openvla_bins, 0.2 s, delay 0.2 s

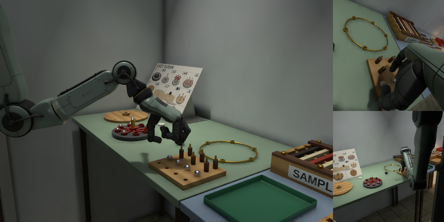R 5 106 905, 2 97 24, 99 2 -17, 24, tips 22 26 129, 22 86 130, 8 53 89, -13 48 80. Base. Camera 380, 1 -97 -23

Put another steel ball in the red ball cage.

128 129 128 128 128 128 54 128 128 128 128 128 128 128 128 128 128 128 128 128 128 128
